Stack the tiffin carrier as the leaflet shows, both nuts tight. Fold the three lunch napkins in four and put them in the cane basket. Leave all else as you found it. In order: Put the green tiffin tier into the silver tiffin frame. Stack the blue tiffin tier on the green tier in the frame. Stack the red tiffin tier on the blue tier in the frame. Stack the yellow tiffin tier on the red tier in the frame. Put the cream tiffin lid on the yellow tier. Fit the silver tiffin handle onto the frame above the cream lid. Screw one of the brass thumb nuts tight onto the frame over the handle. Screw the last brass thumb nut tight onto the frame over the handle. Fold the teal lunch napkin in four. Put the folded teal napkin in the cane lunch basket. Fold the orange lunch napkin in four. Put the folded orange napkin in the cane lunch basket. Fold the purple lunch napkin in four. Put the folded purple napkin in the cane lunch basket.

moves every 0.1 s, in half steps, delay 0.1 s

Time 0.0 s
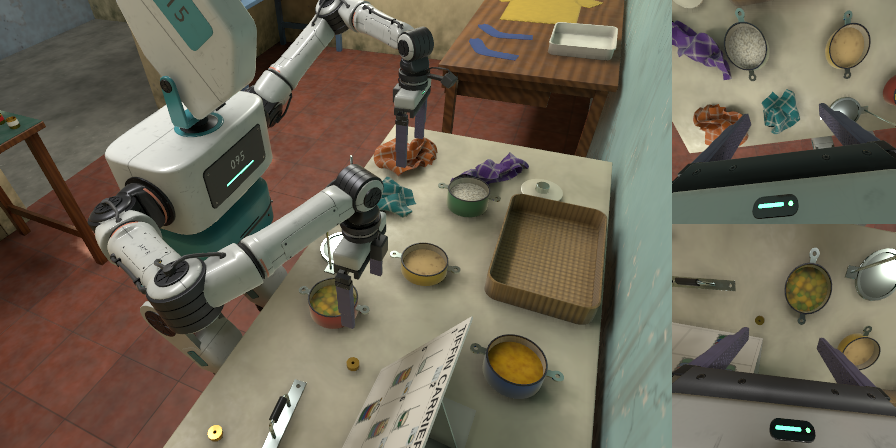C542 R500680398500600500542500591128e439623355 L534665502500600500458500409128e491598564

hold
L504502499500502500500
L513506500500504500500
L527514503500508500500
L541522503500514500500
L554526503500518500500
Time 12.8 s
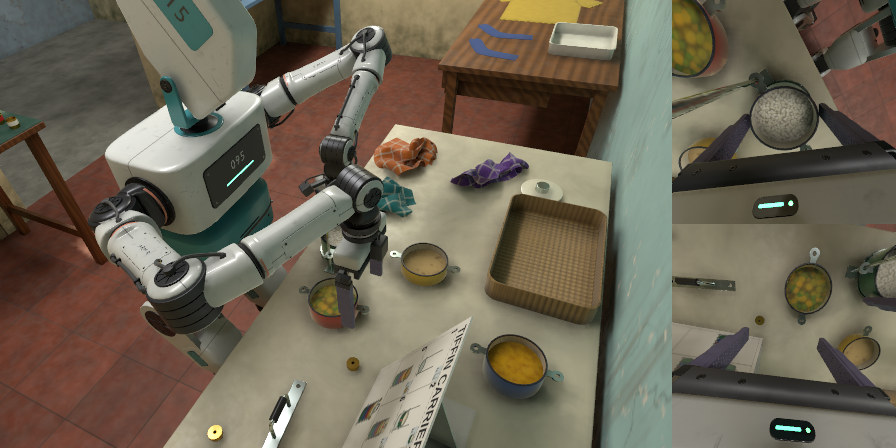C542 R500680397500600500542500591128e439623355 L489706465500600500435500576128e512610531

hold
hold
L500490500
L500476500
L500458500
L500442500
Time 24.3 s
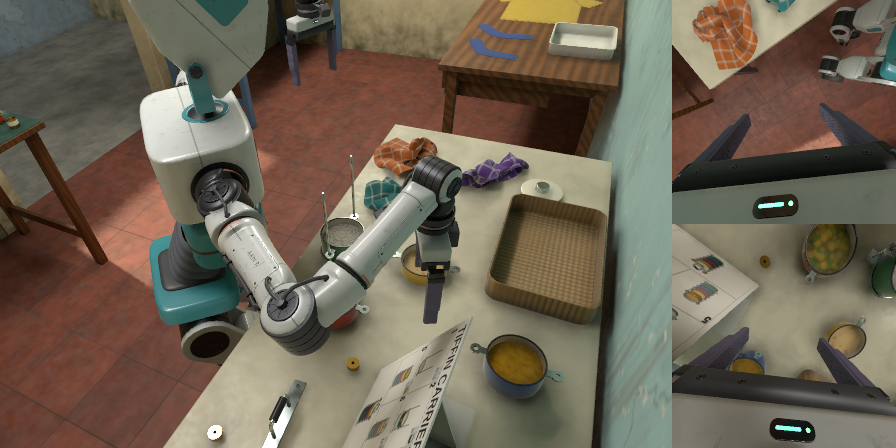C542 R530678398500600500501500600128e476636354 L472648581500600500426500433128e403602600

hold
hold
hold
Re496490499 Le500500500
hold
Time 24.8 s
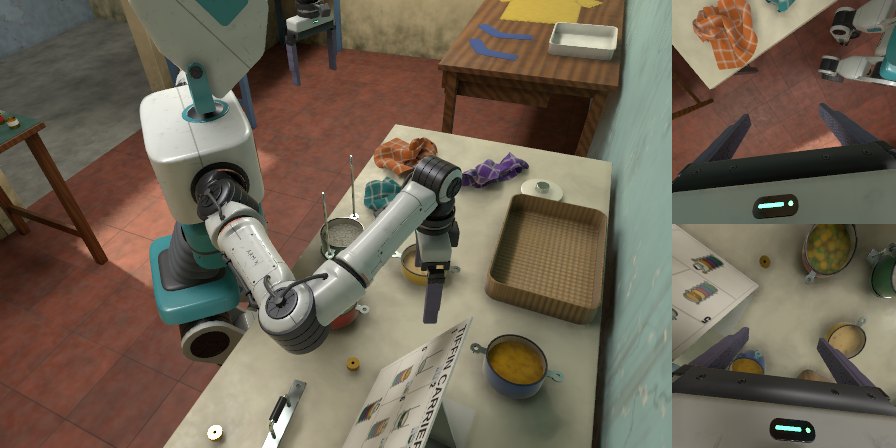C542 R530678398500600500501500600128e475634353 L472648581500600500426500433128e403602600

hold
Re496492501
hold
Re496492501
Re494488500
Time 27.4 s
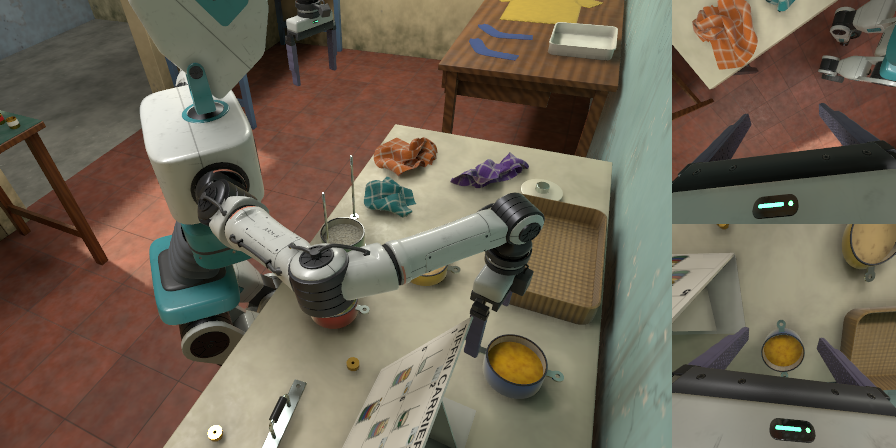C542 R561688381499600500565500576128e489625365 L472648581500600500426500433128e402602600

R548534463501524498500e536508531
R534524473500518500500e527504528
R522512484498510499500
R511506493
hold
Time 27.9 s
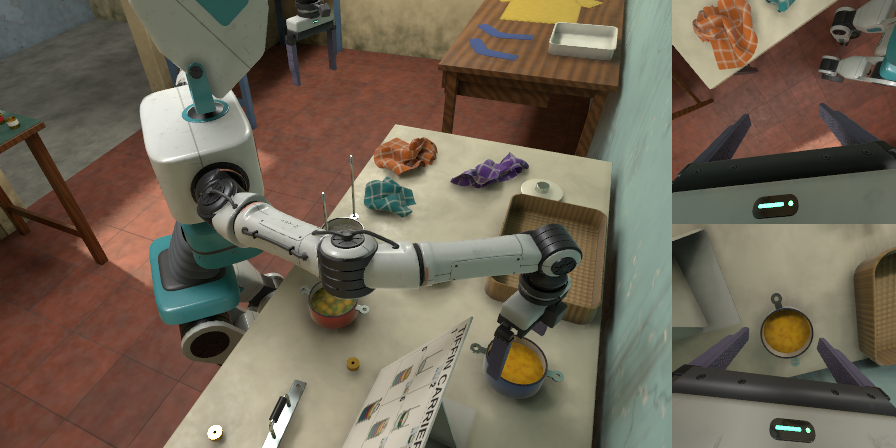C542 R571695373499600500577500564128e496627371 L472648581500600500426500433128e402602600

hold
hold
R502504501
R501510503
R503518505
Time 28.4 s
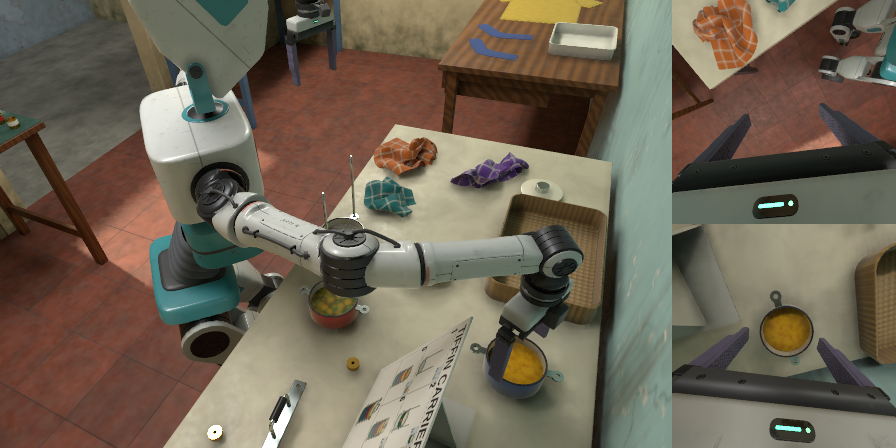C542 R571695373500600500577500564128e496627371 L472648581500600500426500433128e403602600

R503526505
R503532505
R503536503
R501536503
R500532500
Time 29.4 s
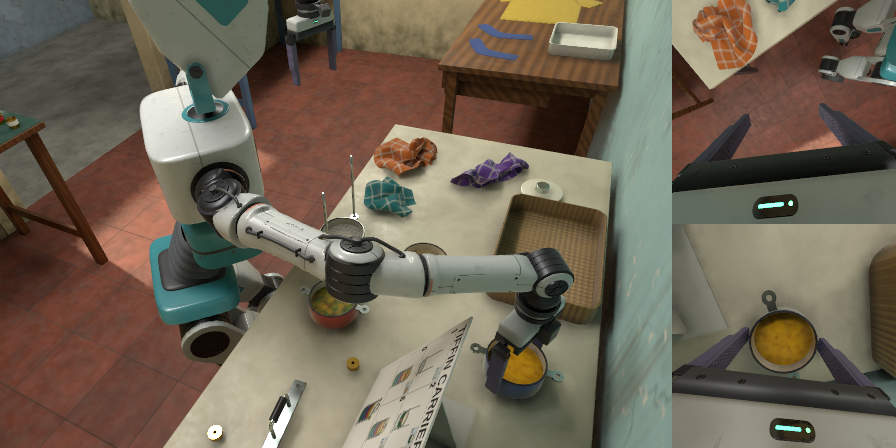C542 R572708375500600500577500564128e497631372 L472648581500600500426500433128e403602600

R500498500500500500470
hold
hold
hold
hold
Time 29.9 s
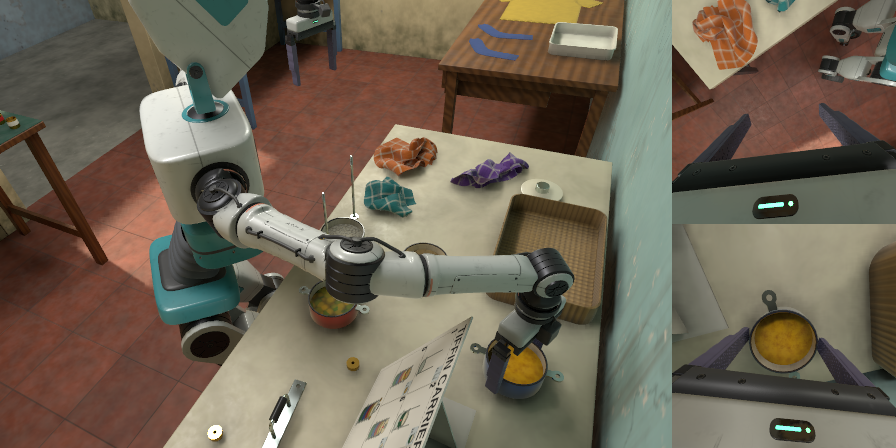C542 R572708375500600500577500564111e497631372 L472648581500600500426500433128e403602600

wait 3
R500494500
R497484501
R496464505
R493448508501502498500
R489440513501504498500
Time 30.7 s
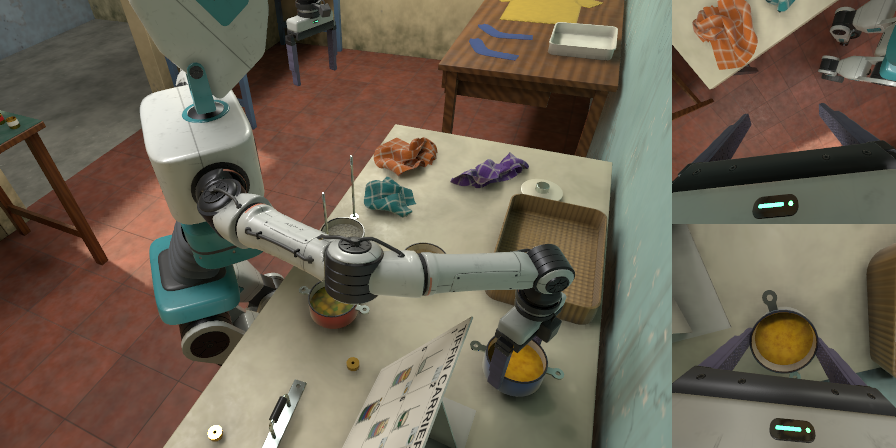C542 R571703375500600500577500564112e496629370 L472648581500600500426500433128e403602600

R486438516500506500500
R478440528500512500500
R468444538500520500500
R461446548502526501500e480480485
R458446556502530501500
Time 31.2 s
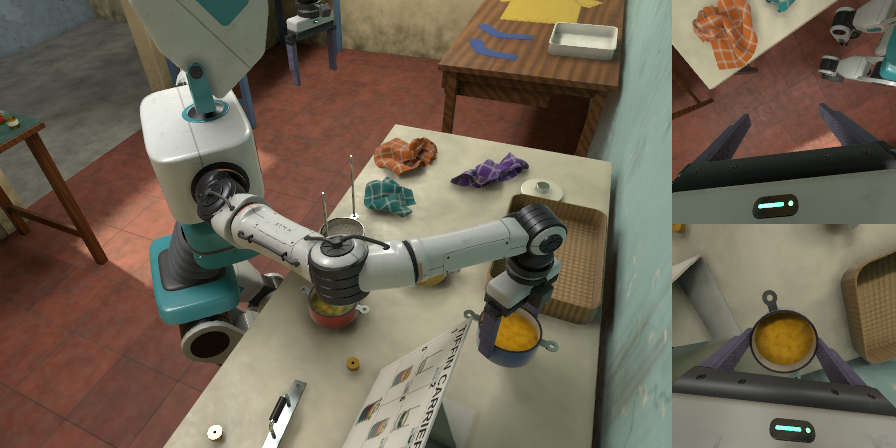C542 R565687383501600500585500553112e490625366 L472648581500600500426500433128e403602600

R456448555499530502500
R456448555499530502500
R456448557502530501500
R453448558502532501500
R454448556502532501500
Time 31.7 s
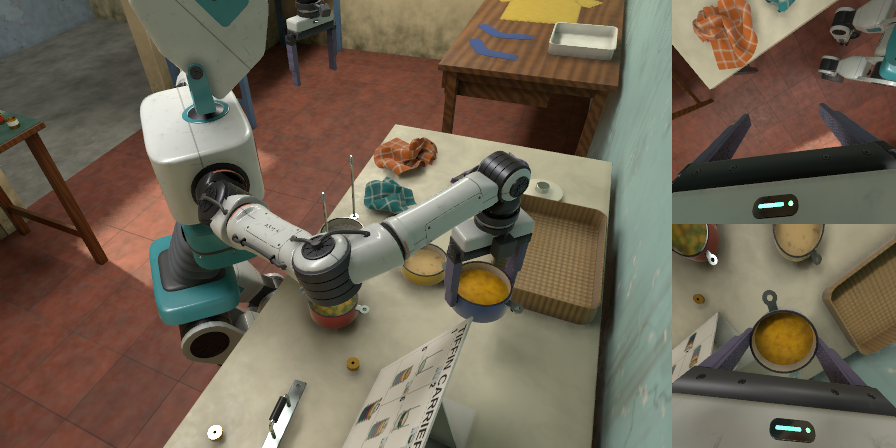C542 R552673398500600500596500526112e487621364 L472648581500600500426500433128e403602600

R456450555502530501500
R458452558502530501500
R455456559499530502500
R453460560499530502500e501472511
R450464561500532500500e499470510
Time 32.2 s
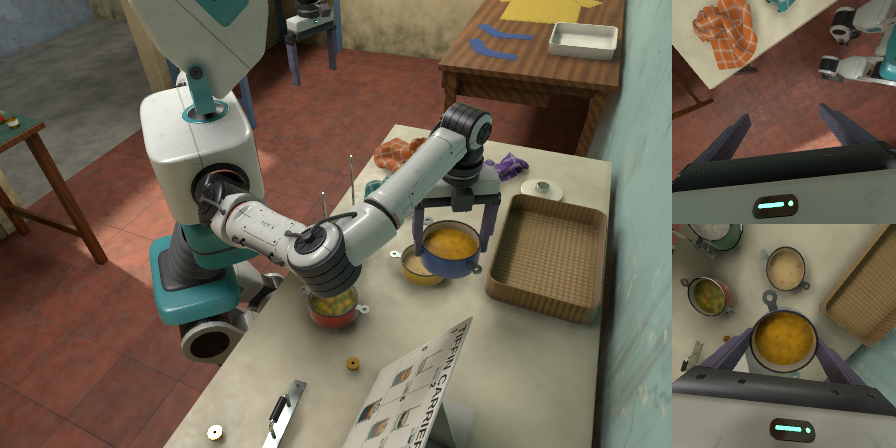C542 R540660414500600500600500497112e487616366 L472648581500600500426500433128e403602600

R448468561502532501500e500474513
R448472561502530501500e503474516
R450472561502530501500e504470520
R449472563500532500500e504466525
R449472563500532500500e504466527
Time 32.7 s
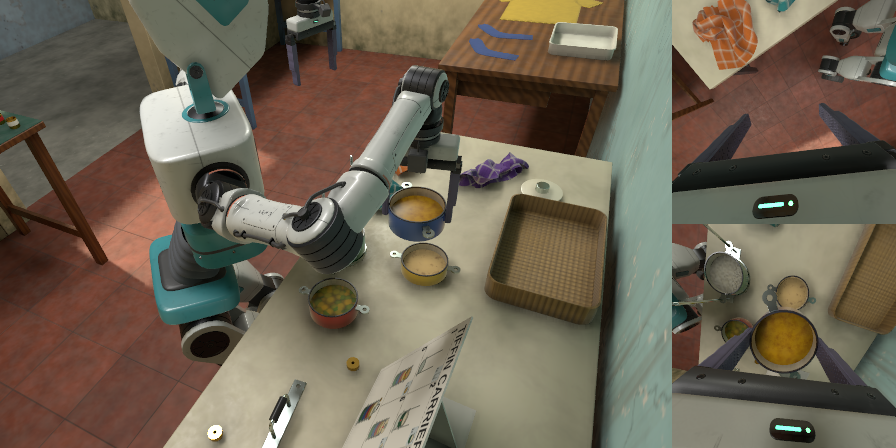C542 R525652431500600500595500467112e488608371 L472648581500600500426500433128e403602600

R450472561502530501500e501462528
R451474559502530501500
R451474559500530500500
R448472561500530500500
R446474562502530501500
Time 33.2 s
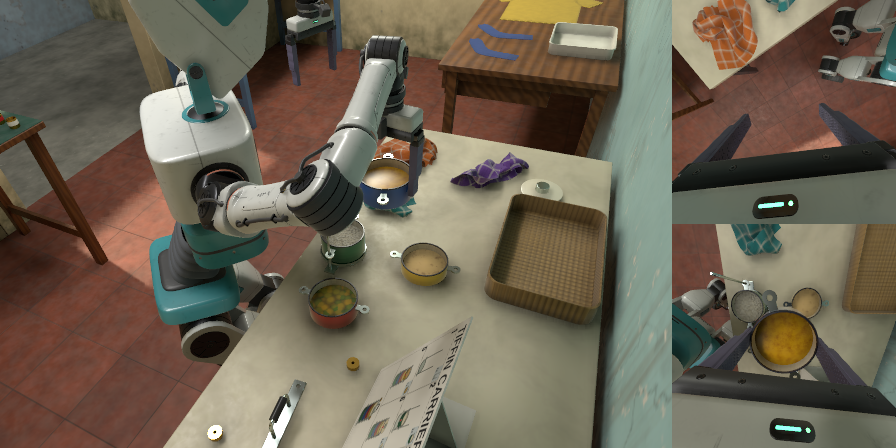C542 R511645448501600499581499441112e488597380 L472648581500600500426500433128e403602600

R443482557502526501500e490458537
R441488552500522500500e487460534
R442498546500516500500e490468530
R447510539502512501500e494478523
R461524527e499490515
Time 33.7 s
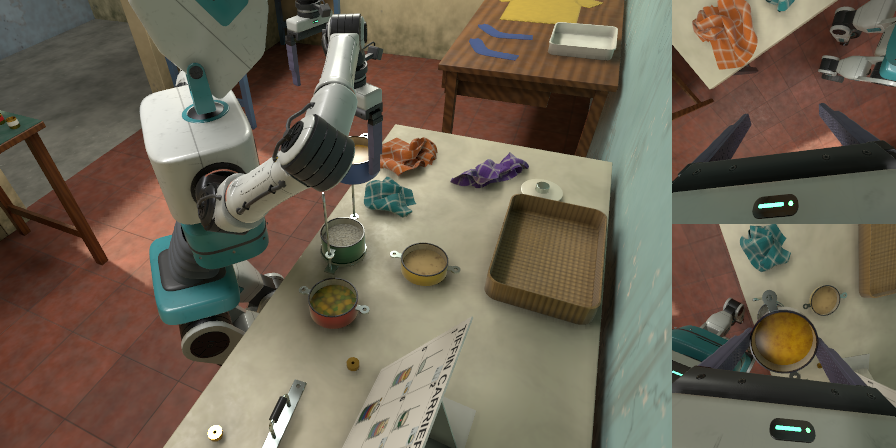C542 R495643462501600499567499425112e486587389 L472648581500600500426500433128e403602600

R476534515501504503500e501498509
R487538508
R492534506500500500500
R495526503
R497516501
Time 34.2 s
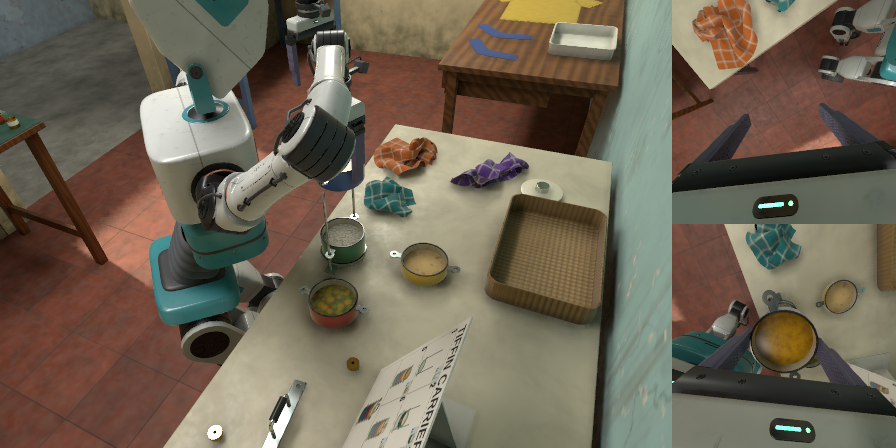C542 R490652466500600500565500424112e487588391 L472648581500600500426500433128e403602600

R498506499
hold
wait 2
R500498500
R500500500
R498504499
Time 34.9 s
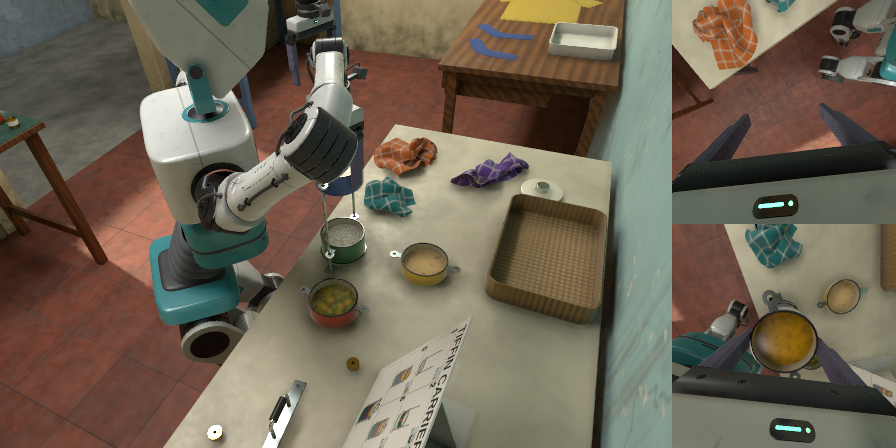C542 R489654466500600500565500424112e487588391 L472648581500600500426500433128e403602600

R498506499
R498508499500498500500
R498510499
R500512500
R500512500
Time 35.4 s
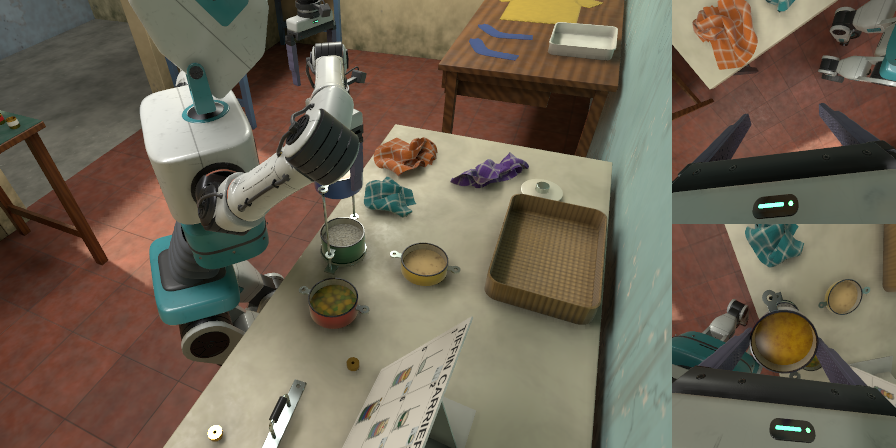C542 R489657466500600500565500424112e488589390 L472648581500600500426500433128e403602600

R500512500
R500510500
R500506500
hold
hold
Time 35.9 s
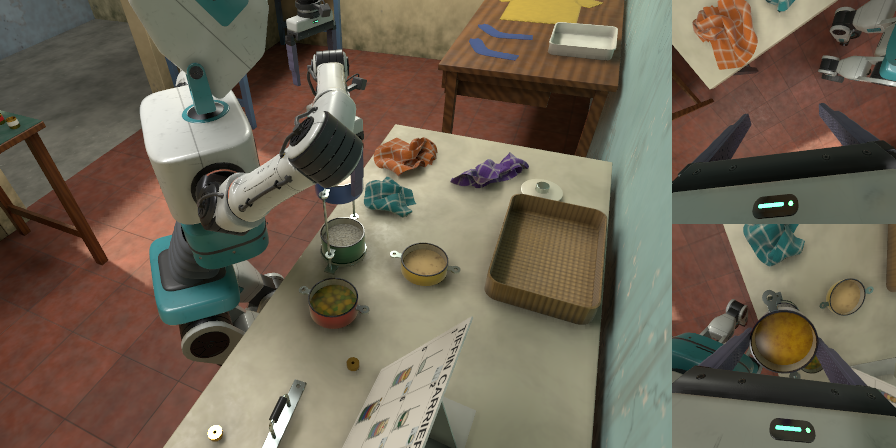C542 R489660466500600500565500424112e489590390 L472648581500600500426500433128e403602600

hold
R500506500
R500514500
R498524499
R498534499
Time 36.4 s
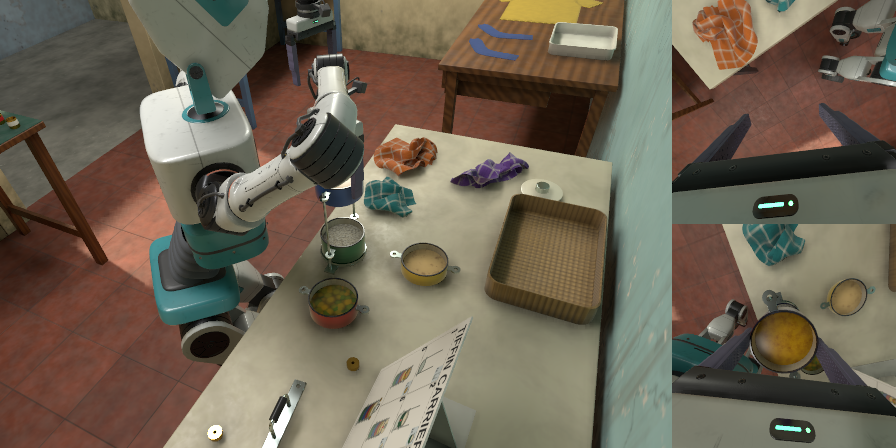C542 R489663465500600500565500424112e490590391 L472648581500600500426500433128e403602600

R500544500e509506503
R500550500e511506506
R500550500e513510506
R500548500e513512506
R498548499e514512509
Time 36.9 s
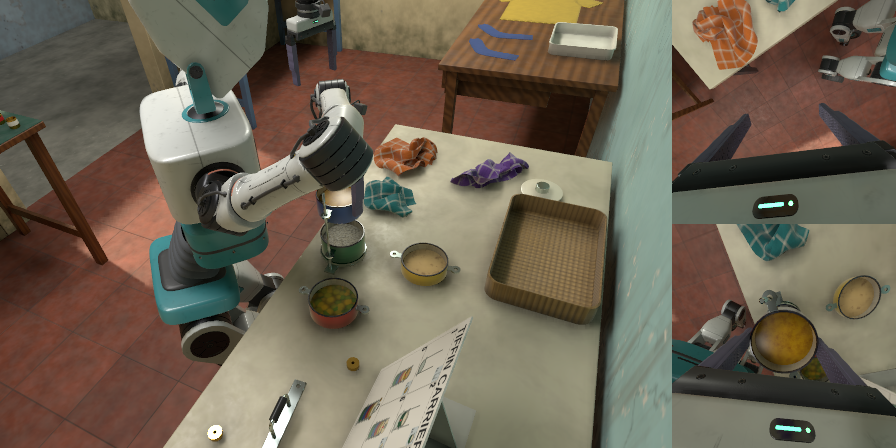C542 R489677466500600500565500424112e493593392 L472648581500600500426500433128e403602600

R500548500e516512509
R500546500e515512511
R500540500e511510510
R500532500
R500522500
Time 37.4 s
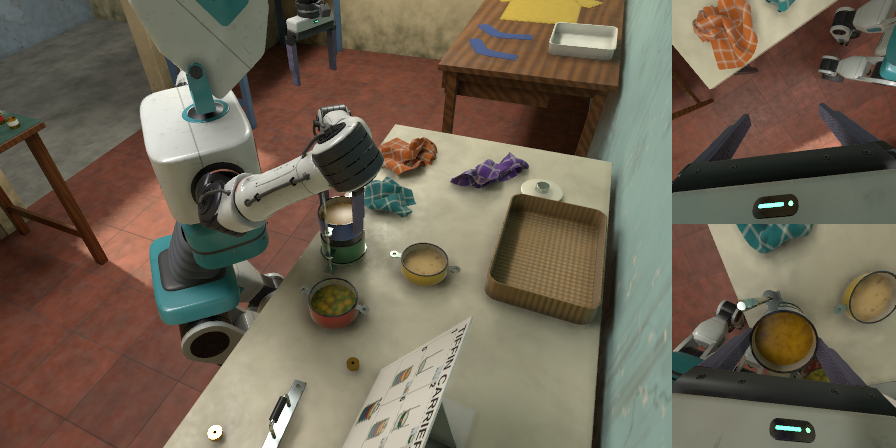C542 R489689466500600500565500424112e497596395 L472648581500600500426500433128e403602600

R500516500
R500510500
R498504499
R500502500
hold
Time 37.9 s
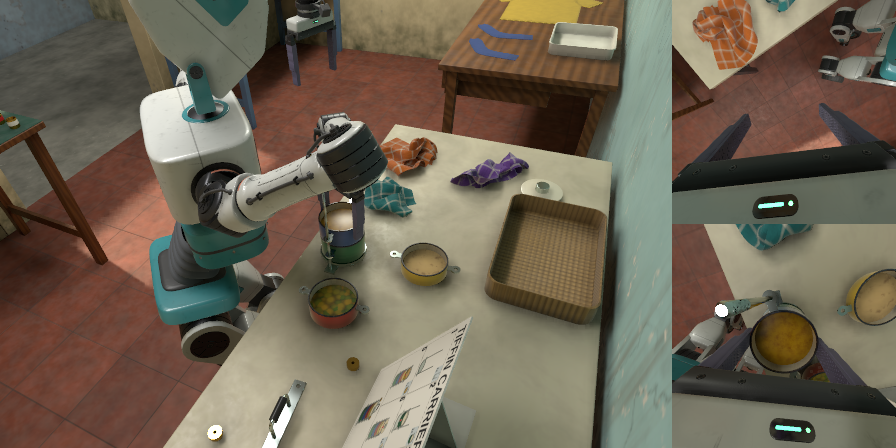C542 R489693465500600500565500424112e498597396 L472648581500600500426500433128e403602600

hold
R500500500500500500516
hold
hold
hold
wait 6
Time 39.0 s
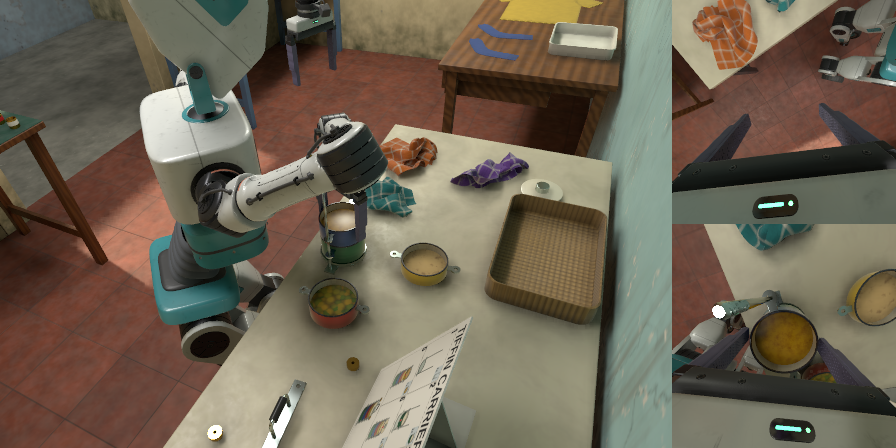C542 R489693466500600500565500424128e498597396 L472648581500600500426500433128e403602600

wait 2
R500492500
R500480500
R500460500
R500442500
R500432500
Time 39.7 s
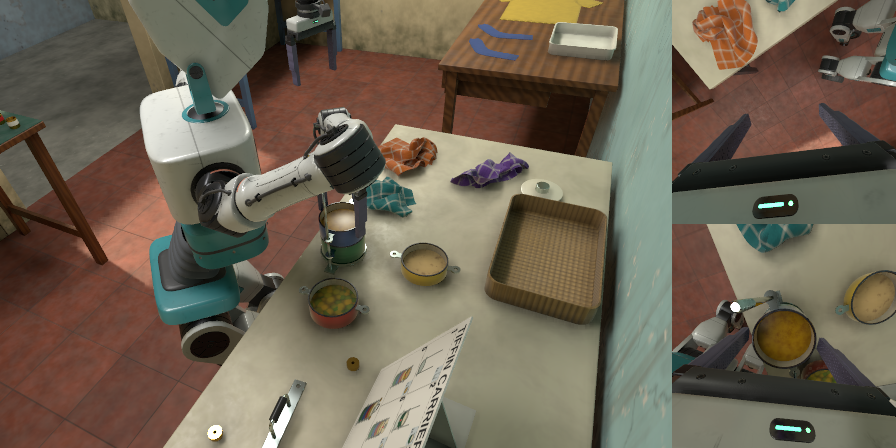C542 R489684466500600500565500424128e496595394 L472648581500600500426500433128e403602600

R500428500e475476487
R500424500
R498420499
R500420500
R500422500
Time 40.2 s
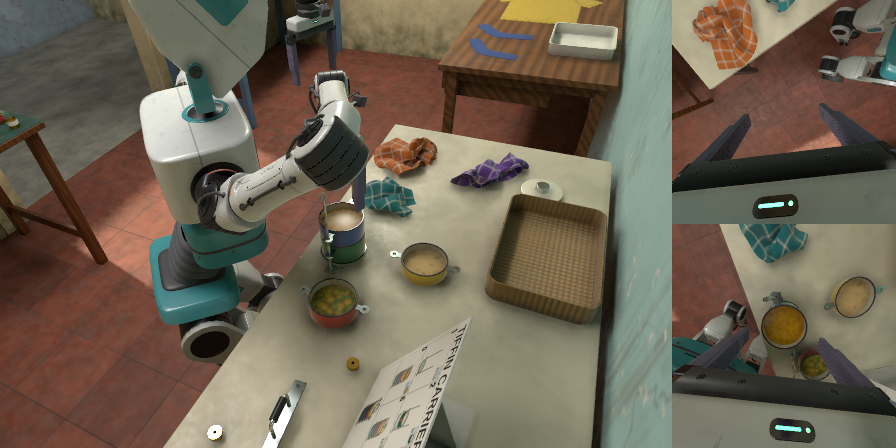C542 R489665465500600500565500424128e489590390 L472648581500600500426500433128e403602600

R500430500
R500442500e482482504
R500458500
R500474500
R500488500
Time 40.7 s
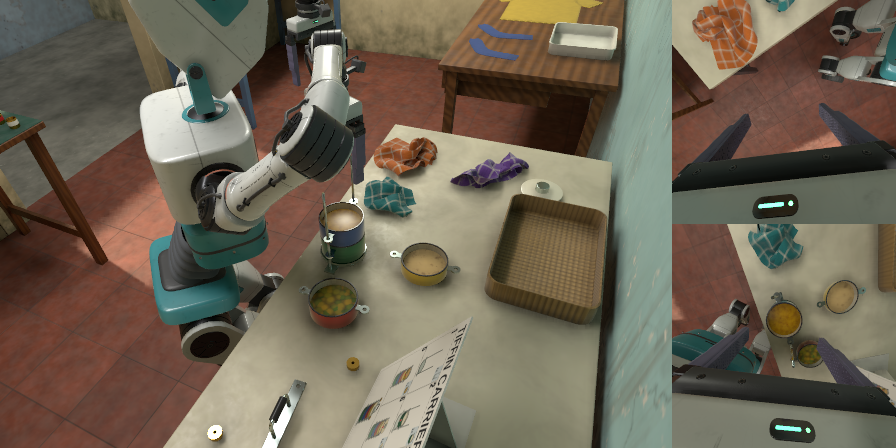C542 R489649466500600500565500424128e486587390 L472648581500600500426500433128e403602600

hold
hold
hold
B500500498
B500500490
B500500479
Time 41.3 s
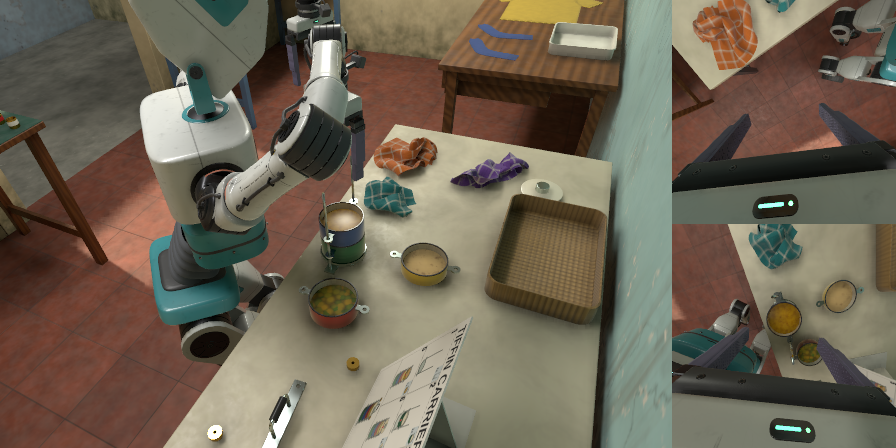C542 R489648464500600500564500423128e484586390 L474648580500600500424500434128e404602600

R501500498 B500500468
L503500499 B500500459
B500500450
L501500498 B500500442
R501500498 B500500435
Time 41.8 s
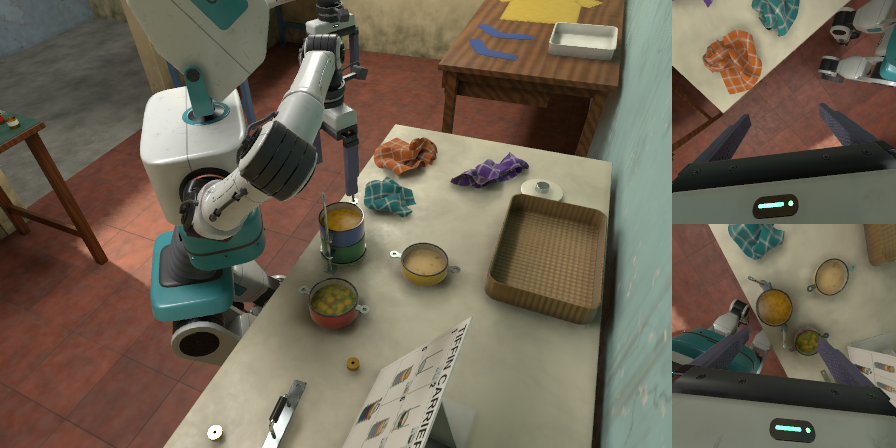C542 R486648450500600500550500414128e469586377 L491648567500600500415500447128e426602598

B500500430
B500500426
B500500424
L501500498 B500500423
B500500424
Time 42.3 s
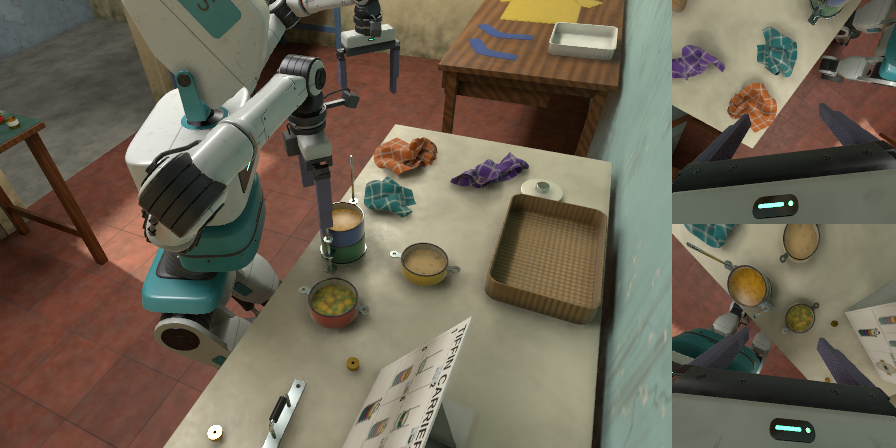C542 R475648425500600500521500402128e439587362 L516648534500600500403500477128e461601586

B500500426
B500500429
B500500434
B500500441
L499500502 B500500449
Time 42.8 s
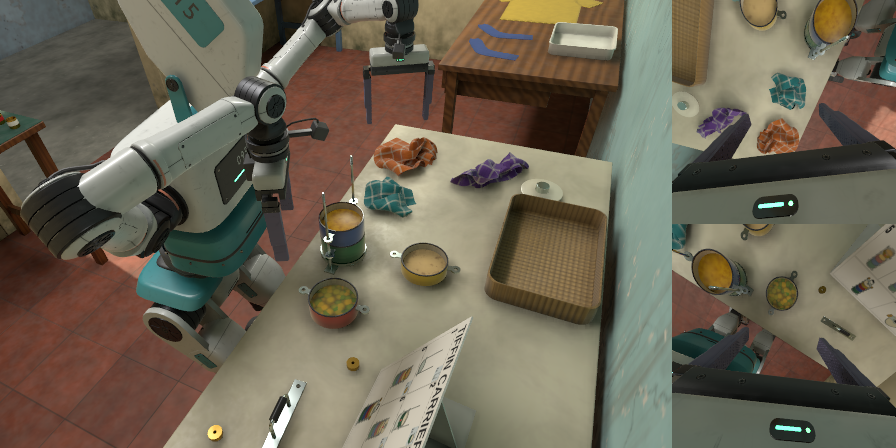C542 R462648409500600500497500400128e409587356 L528648506500600500400500500128e489601567

B500500458
L501500503 B500500468
B500500478
R501500503 B500500488
L499500502
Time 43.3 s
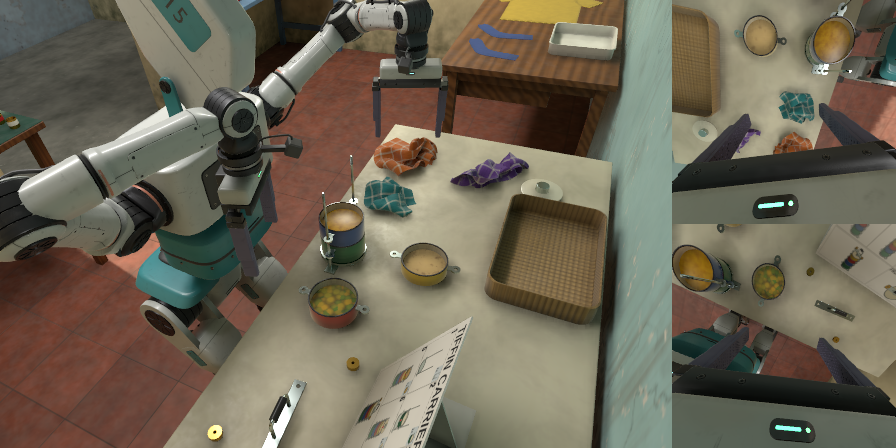C542 R455648403500600500486500401128e396587357 L531648492500600500401500511128e499602557

hold
L499500502
hold
hold
R506508502500504500500
R513518506500508500500
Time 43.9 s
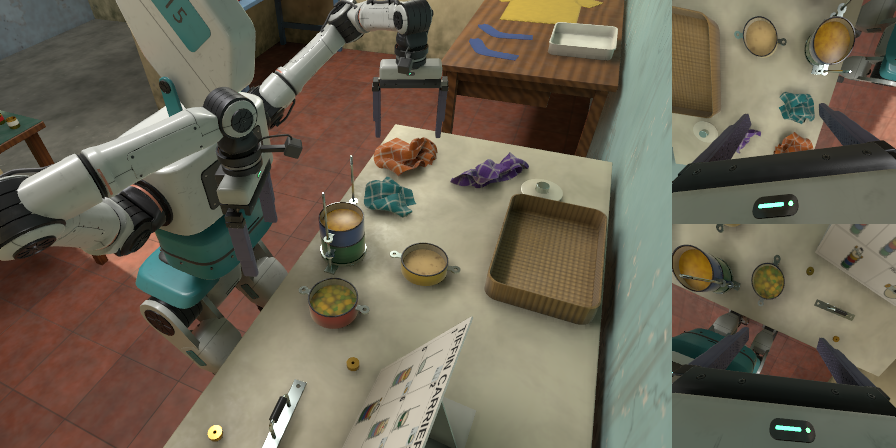C542 R455648404500600500485500401128e397586357 L531648493500600500401500511128e499602557

R522532511500516500500
R531544515500524500500
R537552516500528500500
R540556518500528500500
R542560518501530498500
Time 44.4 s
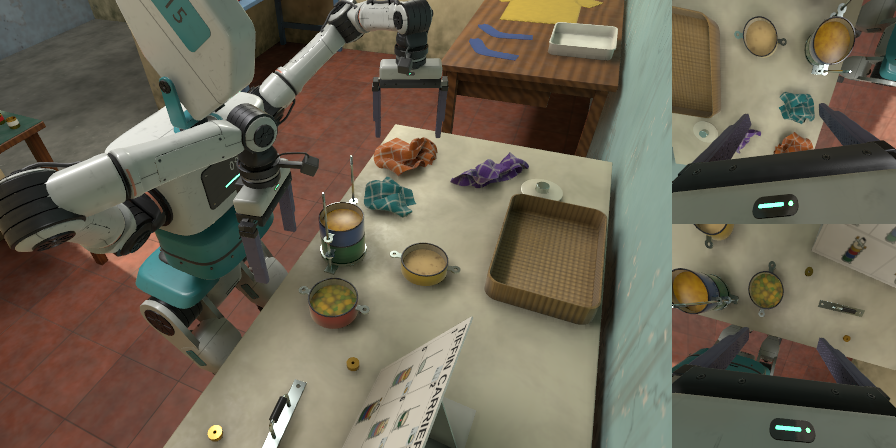C542 R463659407499600500466500406128e407585360 L531648493500600500401500511128e499602557

R542562520501532498500e546494526
R542562520501532498500
R544560521501532498500
R542560518500532500500
R540560518500530500500
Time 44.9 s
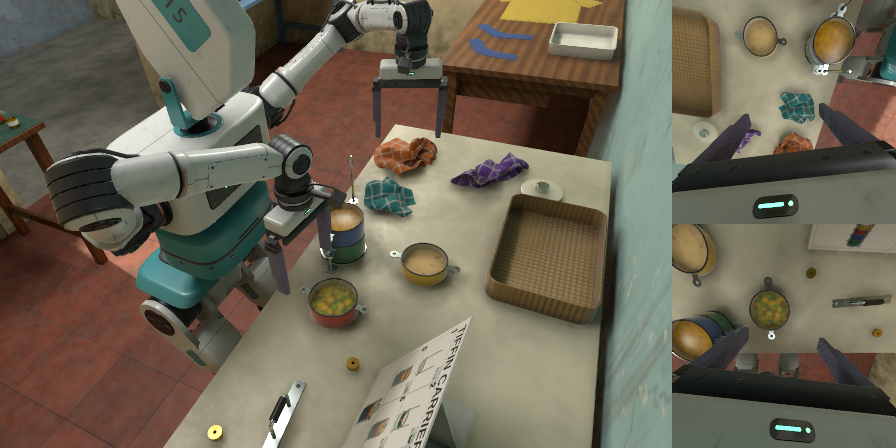C542 R476678413499600500437500423128e421586368 L531648493500600500401500511128e499602557

R536562518501526498500
R531562515499520497500
R523562512499514497500
R516562509501508498500
R507558504
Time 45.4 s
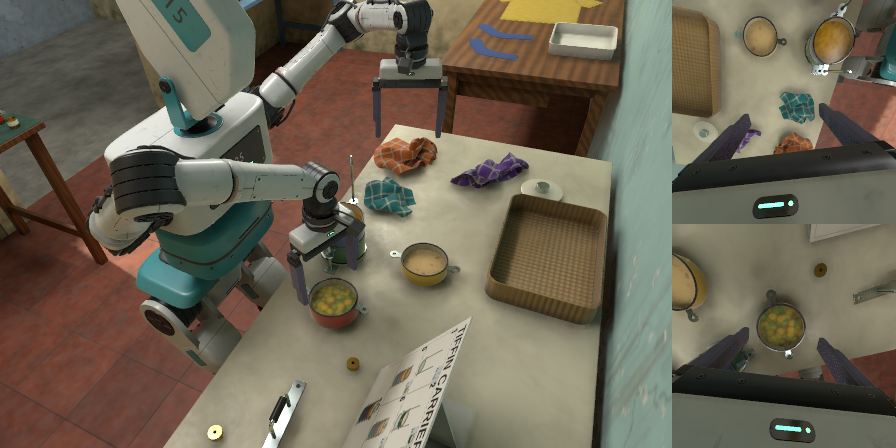C542 R483694417500600500425500434128e434591374 L531648493500600500401500511128e499602557

R504554501
R502548501
R499542502
R500530500
R500518500e508504507
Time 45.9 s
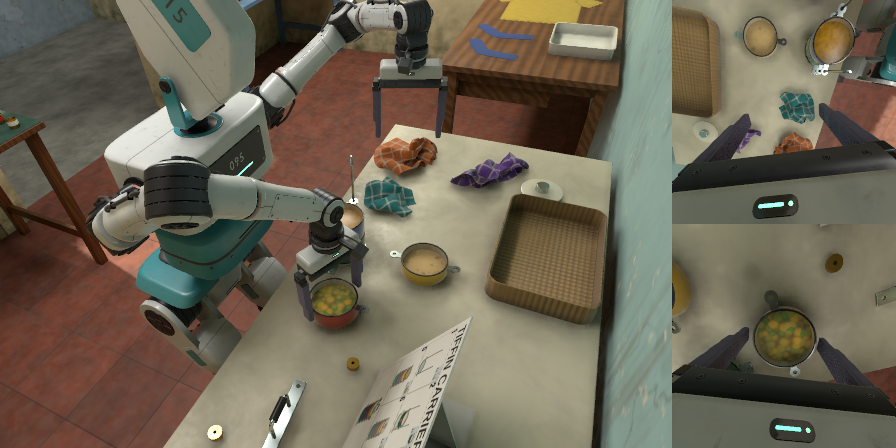C542 R484708418500600500424500435128e440596376 L531648493500600500401500511128e499602557

R501508498e504498508
R500502500
hold
R500498500500500500470
hold
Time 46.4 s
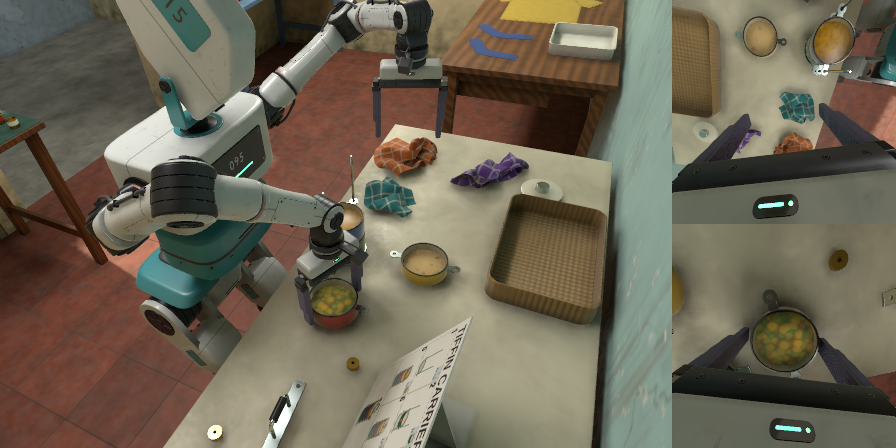C542 R484709418500600500424500435126e441595377 L531648493500600500401500511128e499602557

R500500500
hold
hold
hold
R500490500500498500500 L503504497500496500500
R500476500500494500500 L507510492500492500500
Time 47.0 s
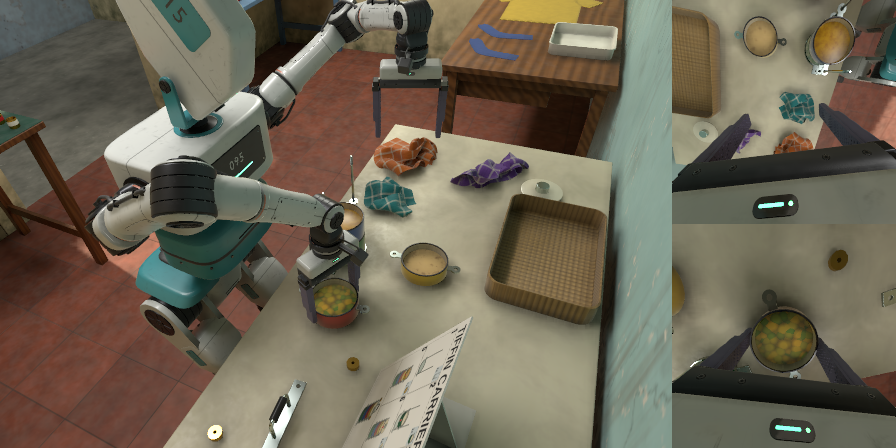C542 R484709418500600500425500434111e440595376 L531648492500600500401500510128e499602557

R501454498500490500500 L511518485500484500500
R501434498500486500500 L517524480500478500500
R503420499500482500500 L521530475500474500500
R501414498500480500500 L523532474500470500500
R501414498500480500500 L524534472500470500500
